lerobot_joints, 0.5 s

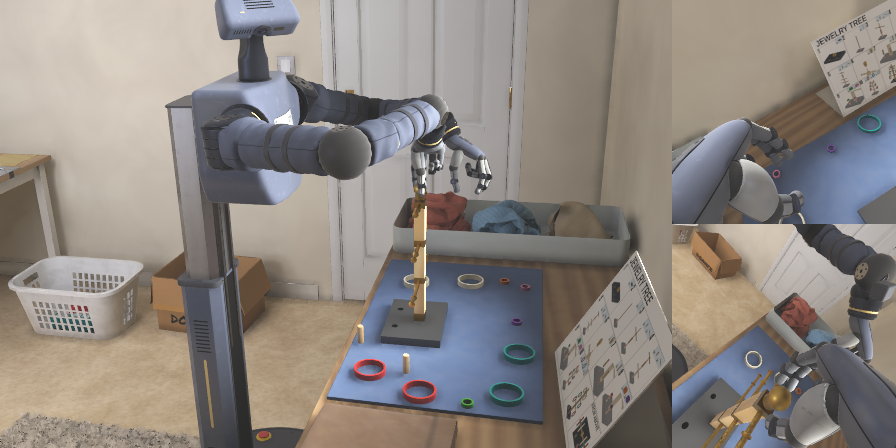R joints 96 34 -90 105 115 -60 -34, 436 -5 371, 0 0 -100, -19 98 0, 35, tips 14 22 125, 23 72 126, 6 72 125, -10 40 66, -22 39 60. L joints 56 58 -55 118 59 -66 55, 530 185 311, -3 -29 -96, -100 9 0, 38, tips 15 -21 125, 24 -73 126, 6 -73 125, -10 -40 66, -22 -39 60. Torso joints 819. Base. Camera 654 -1616 892, -24 91 -35, 97 24 -4
{"right_j1.pos": 96.0, "right_j2.pos": 33.6, "right_j3.pos": -89.9, "right_j4.pos": 105.4, "right_j5.pos": 115.3, "right_j6.pos": -60.4, "right_j7.pos": -33.9, "right_grip.pos": 37, "right_thumb_x.pos": 14.4, "right_thumb_y.pos": 21.6, "right_thumb_z.pos": 124.5, "right_index_x.pos": 23.5, "right_index_y.pos": 72.0, "right_index_z.pos": 125.5, "right_middle_x.pos": 6.1, "right_middle_y.pos": 71.5, "right_middle_z.pos": 125.2, "right_ring_x.pos": -9.9, "right_ring_y.pos": 39.8, "right_ring_z.pos": 65.8, "right_little_x.pos": -21.6, "right_little_y.pos": 39.2, "right_little_z.pos": 59.9, "left_j1.pos": 56.2, "left_j2.pos": 58.2, "left_j3.pos": -54.8, "left_j4.pos": 117.6, "left_j5.pos": 59.2, "left_j6.pos": -66.3, "left_j7.pos": 54.9, "left_grip.pos": 39, "left_thumb_x.pos": 15.3, "left_thumb_y.pos": -20.6, "left_thumb_z.pos": 124.6, "left_index_x.pos": 24.2, "left_index_y.pos": -73.3, "left_index_z.pos": 125.9, "left_middle_x.pos": 6.3, "left_middle_y.pos": -72.9, "left_middle_z.pos": 125.2, "left_ring_x.pos": -10.0, "left_ring_y.pos": -40.4, "left_ring_z.pos": 66.0, "left_little_x.pos": -21.6, "left_little_y.pos": -39.1, "left_little_z.pos": 59.9, "t1.pos": 818.8, "forward.pos": 0.0, "left.pos": 0.0, "turn_left.pos": 0.0}

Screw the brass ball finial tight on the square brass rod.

{"right_j1.pos": 92.2, "right_j2.pos": 15.8, "right_j3.pos": -85.5, "right_j4.pos": 81.6, "right_j5.pos": 128.3, "right_j6.pos": -97.5, "right_j7.pos": -91.2, "right_grip.pos": 32, "right_thumb_x.pos": 15.4, "right_thumb_y.pos": 25.6, "right_thumb_z.pos": 124.5, "right_index_x.pos": 23.5, "right_index_y.pos": 68.0, "right_index_z.pos": 125.5, "right_middle_x.pos": 6.1, "right_middle_y.pos": 68.5, "right_middle_z.pos": 125.2, "right_ring_x.pos": -9.9, "right_ring_y.pos": 39.9, "right_ring_z.pos": 65.9, "right_little_x.pos": -21.4, "right_little_y.pos": 39.2, "right_little_z.pos": 59.9, "left_j1.pos": 56.2, "left_j2.pos": 58.2, "left_j3.pos": -54.8, "left_j4.pos": 117.7, "left_j5.pos": 59.2, "left_j6.pos": -66.3, "left_j7.pos": 54.9, "left_grip.pos": 39, "left_thumb_x.pos": 15.4, "left_thumb_y.pos": -20.1, "left_thumb_z.pos": 124.6, "left_index_x.pos": 24.2, "left_index_y.pos": -73.9, "left_index_z.pos": 125.9, "left_middle_x.pos": 6.2, "left_middle_y.pos": -73.0, "left_middle_z.pos": 125.2, "left_ring_x.pos": -10.0, "left_ring_y.pos": -40.4, "left_ring_z.pos": 65.8, "left_little_x.pos": -21.4, "left_little_y.pos": -39.1, "left_little_z.pos": 59.9, "t1.pos": 819.0, "forward.pos": 0.0, "left.pos": 0.0, "turn_left.pos": 0.0}
